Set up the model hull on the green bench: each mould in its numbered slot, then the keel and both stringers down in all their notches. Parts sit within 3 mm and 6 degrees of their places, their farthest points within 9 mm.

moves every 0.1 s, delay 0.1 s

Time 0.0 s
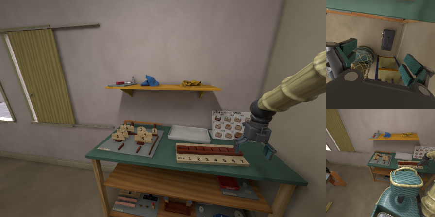C516 R607588361500600500595500468112e580467263 E519517

hold
R499501500
R495504499499499501500
R490509497497498501500e508503503
R484515494495496502500e514505504
R478521492494495503500e519507506
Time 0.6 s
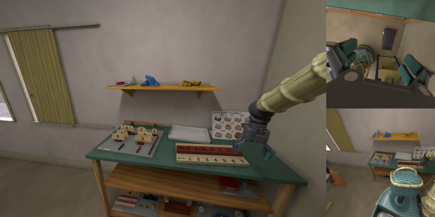C516 R605590361500600498595500470112e581468263 E519517

R472525489493493503500e523510507
R467526486492491504500e527512509
R463526484492490504500e532515509
R460525481492490504500e536517510
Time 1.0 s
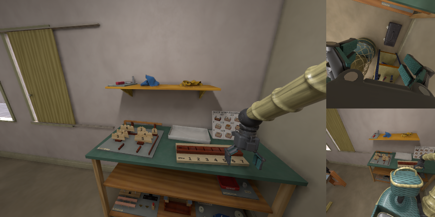C516 R593601356496599487598501480112e591472267 E519517

R460523479492489504500e539520510
R461519478493487504500e541523510
R462515478494486503500e543526508
R499500498500500500500
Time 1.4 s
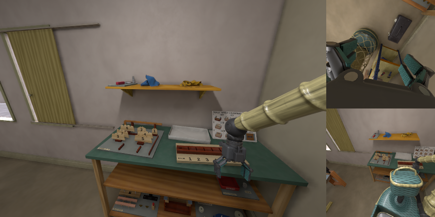C516 R580609349495597478600503492112e602478270 E519517

hold
hold
hold
hold
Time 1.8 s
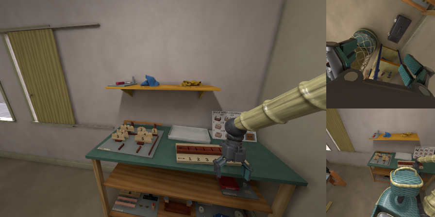C516 R579609349495597478600503492112e601478270 E519517

E495501
E479503
E453506
E422510
E393514
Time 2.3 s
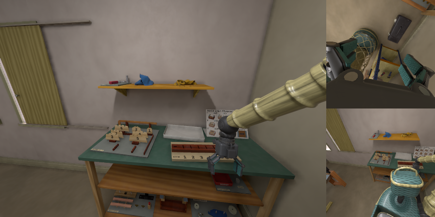C517 R570609355497597477600503500112e598477278 E515517

E368517
E350519
E339520
E337521
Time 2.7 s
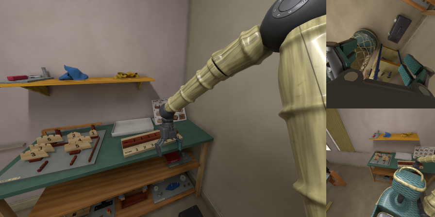C521 R497608372508597479587503549112e559476319 E485521

E343520
E358519
E378516
E406512
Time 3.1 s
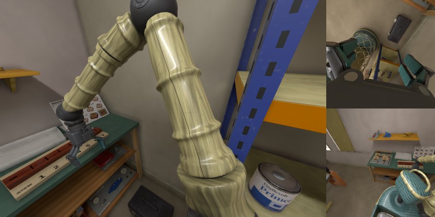C526 R405605336520597489536503593112e487474334 E446526

E438508
hold
hold
hold
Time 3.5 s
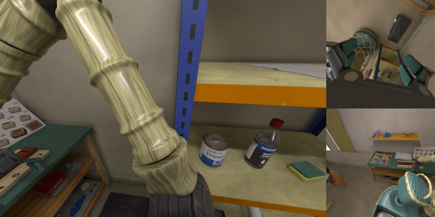C528 R375604299523597496504503600112e452473324 E426529

hold
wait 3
E506500
E526502
E555505
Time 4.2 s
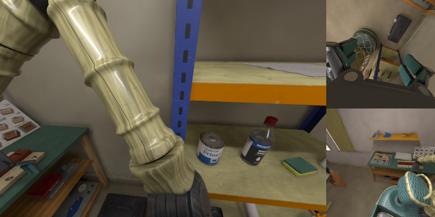C529 R374604297523597496503503600112e451472323 E426529

E588508
E617511
E639513
E651514
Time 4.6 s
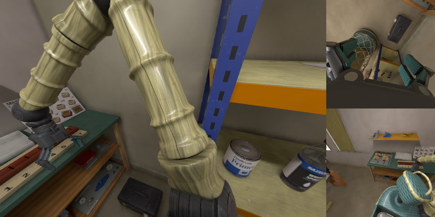C530 R402604334520597489533503594112e484472335 E444530

E653514
E644513
E624511
E595509
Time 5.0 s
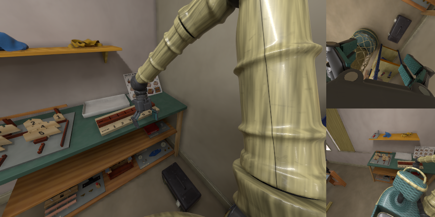C534 R488602373510597479584503555112e553470324 E481534

E561506
hold
hold
hold
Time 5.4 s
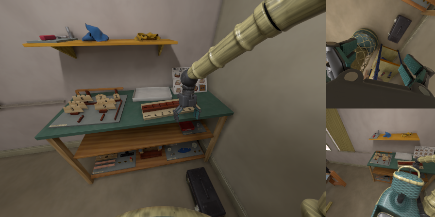C535 R536602370502597477597503524112e582470302 E500536

hold
hold
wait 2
B500500502
B500500508
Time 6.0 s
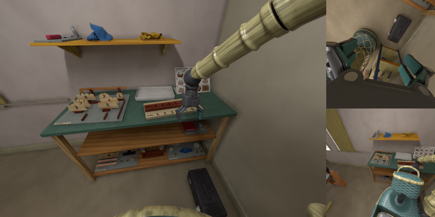C535 R538602369502597477597503523112e583470301 E501536

B500500515
B500500522
B500500529
R499500500 B500500536
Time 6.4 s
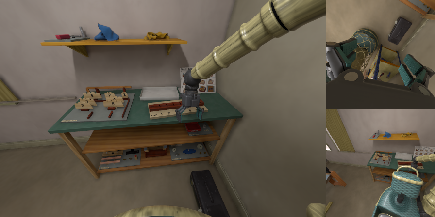C535 R538602369502597477597504523112e584470300 E501536

B500500543
B500500549
R498499500500499500500 B500500555
B500500559
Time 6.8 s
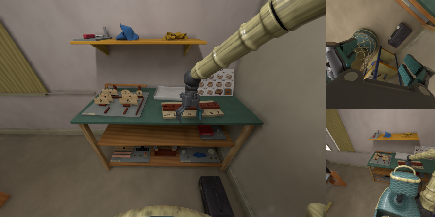C535 R538602369502597477597504523112e585470299 E501536

R499500500 B500500564
B500500569
B500500573
B500500576
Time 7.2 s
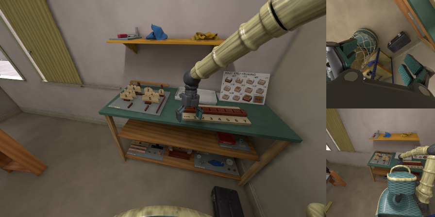C535 R538602369502597477597504524112e585470299 E501536

B500500579
B500500581
R499500500 B500500583
B500500585
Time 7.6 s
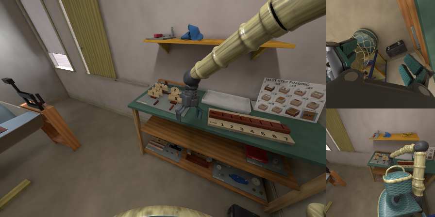C535 R538602369502597477597504524112e585470298 E501536

B500500585
B500500583
B500500583
B500500581
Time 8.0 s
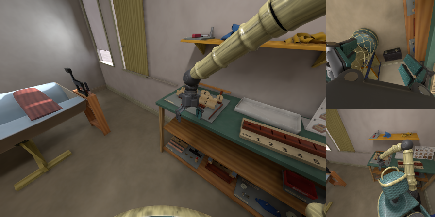C535 R538602369502597477597503524112e585470298 E501536

B500500579
B500500578
B500500574
B500500569
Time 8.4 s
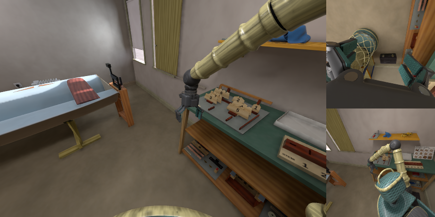C535 R538602369502597477597503524112e585470299 E501536

B500500564
B500500560
B500500555
R500499499 B500500550
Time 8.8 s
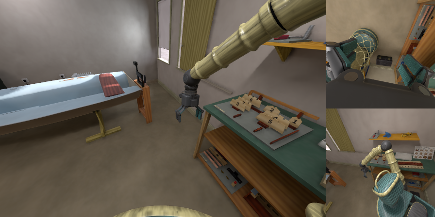C535 R538602369502597477597503524112e584470299 E501536

R501499499 B500500543
B500500536
B500500530
B500500523
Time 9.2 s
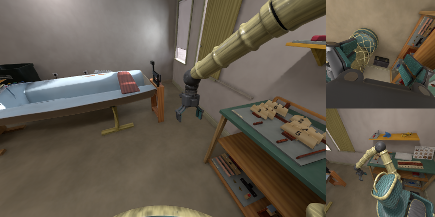C535 R538601369502597477597503524112e584470300 E501536

R500500500 B500500516
R501500499 B500500509
B502500503
B508500500
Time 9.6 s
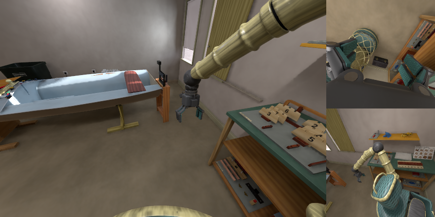C535 R538602369502597477597503524112e583470301 E501536

R500500501 B518500500
B528500500
R500502503499501500500 B537500500
B545500500
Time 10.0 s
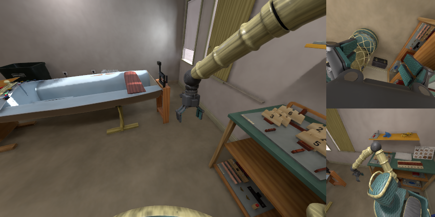C535 R538601369502597477597503523112e583470299 E501536

B552500500
R499500501 B558500500
B563500501
B566500501
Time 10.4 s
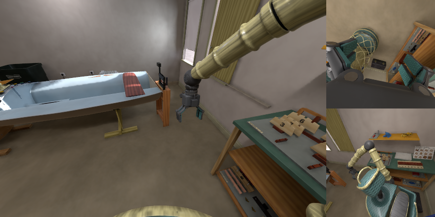C535 R538601369502597477597504523112e583470298 E501536

B566500501
B566500501
B563500501
B560500501
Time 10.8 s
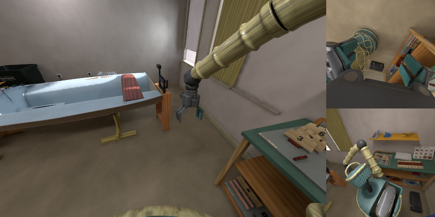C535 R538602369502597477597504523112e583470297 E501536

B555500501
B549500500
B540500500
B531500500
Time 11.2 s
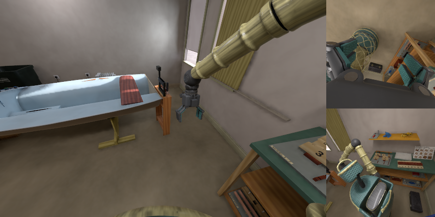C536 R538602369502597476597504523112e583470298 E501536

B522500501
B512500500
B504500499
B502500494
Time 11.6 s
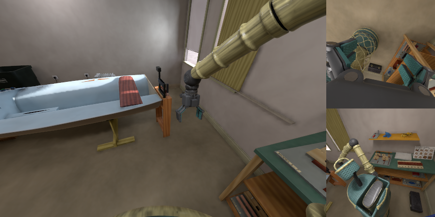C536 R538602369502597476597504523112e583470300 E501536

B504500488
B507500481
B509500475
R501500500 B511500468
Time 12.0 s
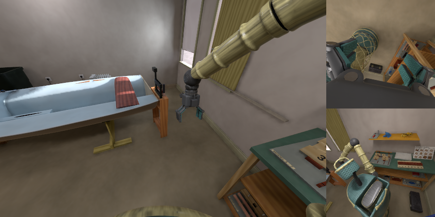C536 R538602369502597477597504523112e582470301 E501536

R501499499 B513500463
B516499457
B518499451
R501500500 B519499447
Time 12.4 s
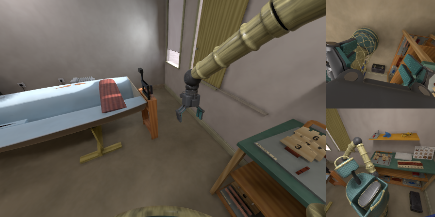C535 R538601369502597477597504523112e582470301 E501536

B521499443
B523499438
B525498433
B527498429
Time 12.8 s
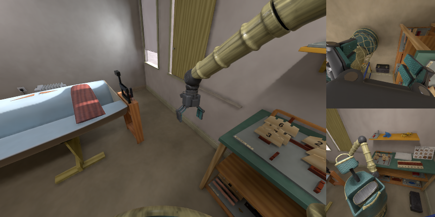C535 R539601369502597477597504523112e581470301 E501536

R501500499 B528498427
B528498425
B529498421
B530497418
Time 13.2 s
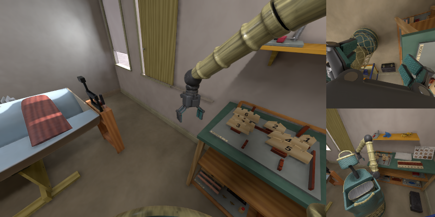C535 R539601369502597477597504523112e581470301 E501536

B531497417
B532497418
B532497417
B531497417
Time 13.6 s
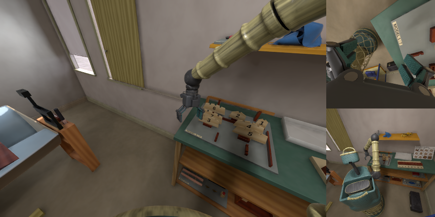C535 R539602369502597477597504523112e581470301 E501536

B531497417
B531497417
R500500500 B530497419
B529497422
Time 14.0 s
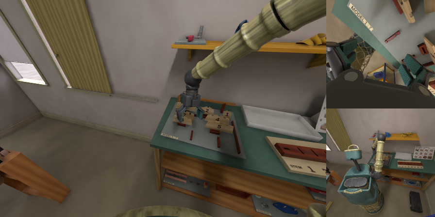C535 R539602369502597477597504523112e581470301 E501536

B529497424
B528497427
B526498431
B525498433
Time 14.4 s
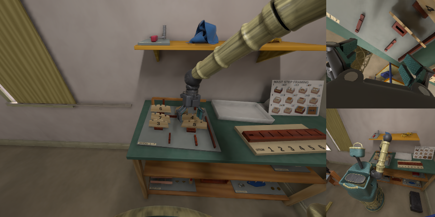C536 R539602369502597476597504523112e581470301 E501536

B524498436
B522498441
R499500500 B520498445
B518498450
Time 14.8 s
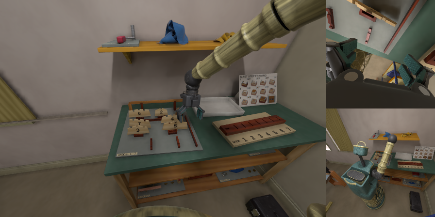C535 R539602369502597476597504523112e582470301 E501536

B516498456
R499499500 B515498462
B512499468
B510499473
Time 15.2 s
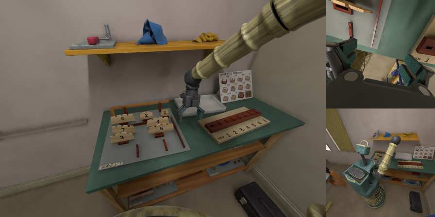C535 R539601369502597477597504523112e582470301 E501536

B507499478
B505499485
R498500500 B503499490
hold
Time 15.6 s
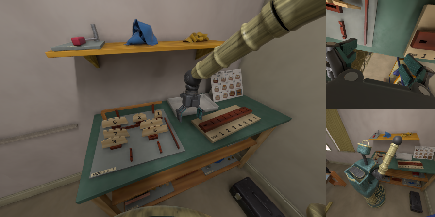C535 R538601369502597477597504523112e583470301 E501536

hold
hold
hold
hold
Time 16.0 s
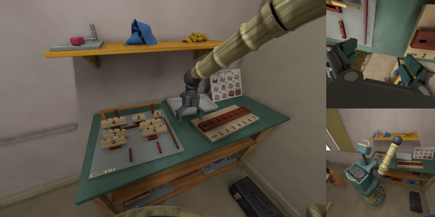C535 R538601369502597477597504523112e583470301 E501536

hold
hold
B500500500
R497501499500499500500
R491504496499497500500e500503505
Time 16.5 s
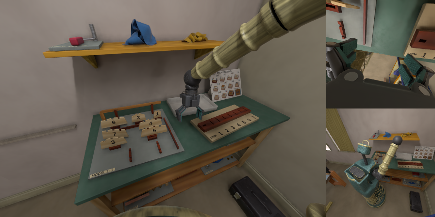C535 R538602369502597477597504523112e583470301 E501536

R485507492498495499500e501507510
R479510490498492499500e501509513
R473512487498490499500e500512517
R469513484497488499500e501515520
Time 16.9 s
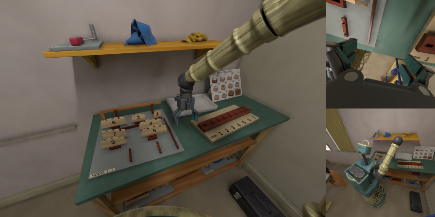C535 R531605365505597475595503532112e583472305 E501536

R465513481497486499500e502518523
R461513479498485499500e502520524
R459511477499484500500e502522525
R458509476500484501500e504524526
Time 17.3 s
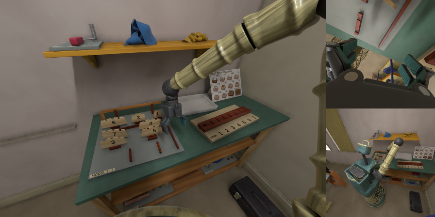C535 R515611357513595473586502552112e582479314 E501536

R458506476501484502500e505526526
R458503477502483503500e505528526
R459499478504484505500e505528524
R460496478505486506500e505528523
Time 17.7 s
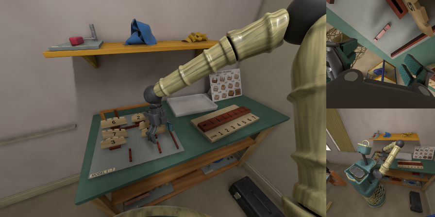C535 R497613347517596480570503572112e583490325 E501536

R463493480505487506500e505528522
R466491483505488507500e505528520
R469489485505490507500e505527518
R474488487505492507500e505524516
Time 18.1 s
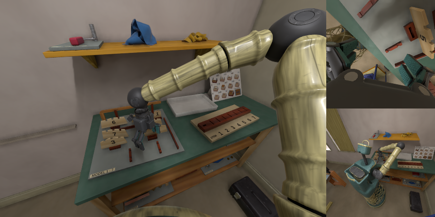C535 R481610338511599491554502584112e584502334 E501536

R477488490505493507500e504521513
R482489492504495506500e504517510
R486491494503496505500e503514508
R490493496502497504500e503510505
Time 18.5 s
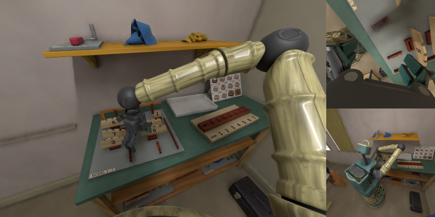C535 R472605334503600498546500589112e585511340 E501536

R495496498e502506503
R498499499e501503501
Re500501501
hold
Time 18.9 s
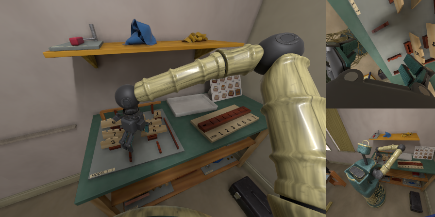C535 R470603333500600500544500590112e586513342 E501536

hold
R491500506500496500460
R481499513500493500460
R471498520500490500460e475509510
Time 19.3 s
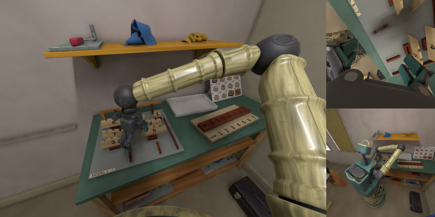C535 R467603335500600500541500591107e584514343 E501536

R464498525501487500460e470513513
R461498527501485500462e466514513
R461499528500485500500e465513511
R460500528500485501500e465514510
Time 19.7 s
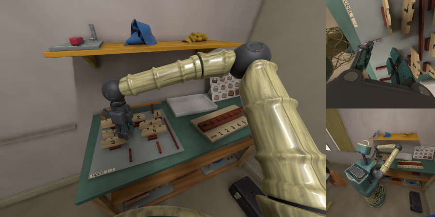C535 R452602346501600500522500598036e571519347 E501536

R460501528501485501500e464515509
R460503527501485501500e463516508
R462507526501486501500e464519508
R468514522501488501500e469517506
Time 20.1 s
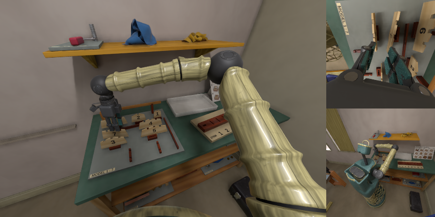C535 R434603357500600499499501600035e555525351 E501536

R476519517501491501500e476517505
R486519510502495500500e486514504
R495516504501498500500
R499509501
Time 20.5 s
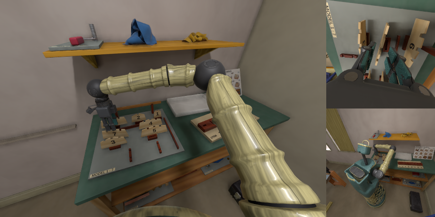C535 R426611363500600500488500599035e545533354 E501536

R500503500
hold
hold
hold
R500502499
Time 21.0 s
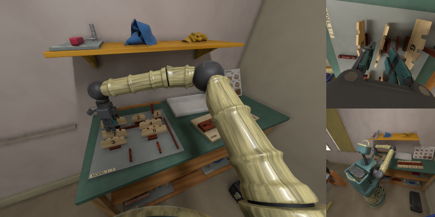C535 R425612364500600500488500599035e544534354 E501536

R499504499
R499505499
R500505500
R500506500
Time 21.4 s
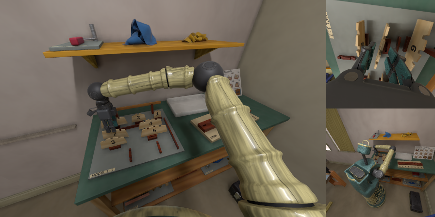C535 R425614363500600500488500599035e544535354 E501536

R500506500
R500506500
R500505500
R500505499
